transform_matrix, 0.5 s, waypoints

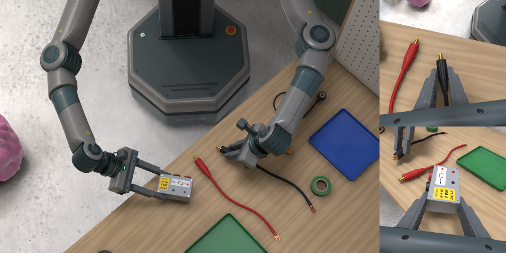R 835 -110 51, 18 79 -58, 97 -22 1, 60. L 732 101 39, -23 -40 -89, -87 49 1, 21. Camera 1385 -50 1739, -40 2 -92, 5 100 -1
right matrix: 0.126 0.975 0.185 0.835 0.570 -0.224 0.791 -0.110 0.812 0.005 -0.584 0.051; gripper: 0.060
left matrix: -0.426 -0.874 -0.234 0.732 -0.778 0.486 -0.397 0.101 0.461 0.013 -0.888 0.039; gripper: 0.021

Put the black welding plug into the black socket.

right matrix: 0.270 0.882 0.386 0.842 0.506 -0.471 0.722 -0.100 0.819 0.001 -0.573 0.067; gripper: 0.050
left matrix: -0.084 -0.995 -0.047 0.760 -0.906 0.096 -0.412 0.074 0.415 0.008 -0.910 0.065; gripper: 0.000
